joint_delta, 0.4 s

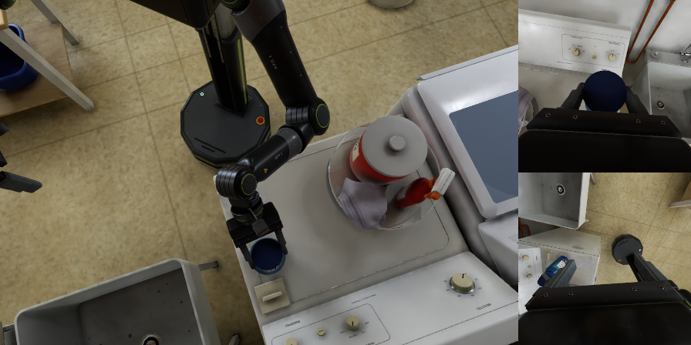R joints 117 -9 8 26 -115 -119, 608 90 543, -1 -1 -100, -46 -89 1, 110. L joints 20 44 106 6 -94 53, 566 533 267, 49 58 -65, 76 -65 0, 71. Torso joints 916. Camera 565 524 1049, -21 -12 -97, -44 90 -2

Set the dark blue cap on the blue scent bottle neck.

R502500496500502499500 L540531445624451494490
